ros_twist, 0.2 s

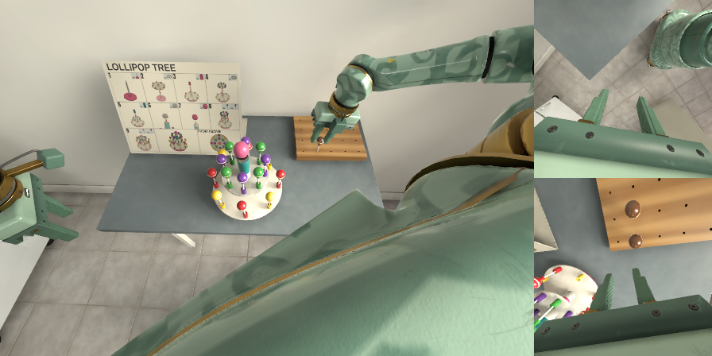R 369 -405 147, 13 14 -98, -48 -86 -18, 32. L 432 220 233, 0 0 -100, -100 -2 0, 48. Base. Head -33 60. Camera 102 -37 638, 42 -28 -86, -55 -83 0

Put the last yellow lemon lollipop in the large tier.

right_twist: {linear: {x: 0.059, y: -0.258, z: -0.027}, angular: {x: 0.24, y: 0.24, z: -1.19}}
right_gripper: {position: 0.032}
left_twist: {linear: {x: 0.000, y: 0.000, z: 0.000}, angular: {x: 0.00, y: 0.00, z: 0.00}}
left_gripper: {position: 0.048}
cmd_vel: {linear: {x: 0.000, y: 0.000}, angular: {z: 0.00}}
head: {pan: 0.00, tilt: 0.00}
